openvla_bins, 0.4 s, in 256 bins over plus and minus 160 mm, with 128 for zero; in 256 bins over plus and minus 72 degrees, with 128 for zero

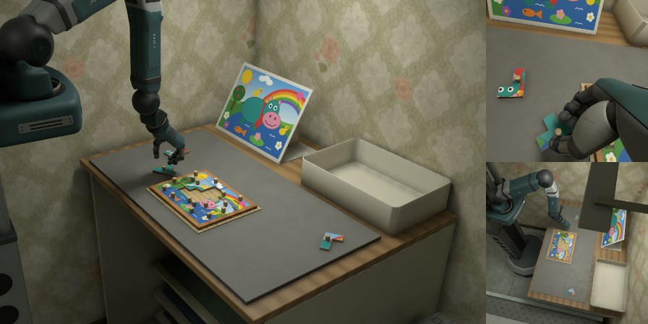R -239 -16 1740, -39 64 66, 92 24 30, 26, tips 15 26 125, 21 68 125, 4 68 125. Camera 850, 2 -89 -45

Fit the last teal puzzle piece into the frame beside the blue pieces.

125 127 129 123 92 67 70 128 128 128 128 128 128 128 128 128
